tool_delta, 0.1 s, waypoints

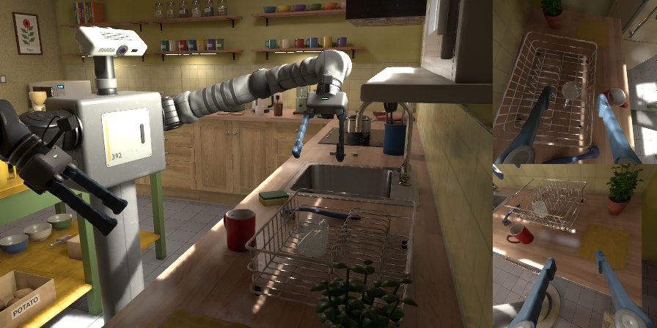R -252 272 700, 73 68 8, 10 0 -99, 83. L 174 227 980, -23 83 -51, -91 0 40, 94. Camera 492, 0 25 97, 100 1 0

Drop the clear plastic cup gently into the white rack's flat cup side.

done
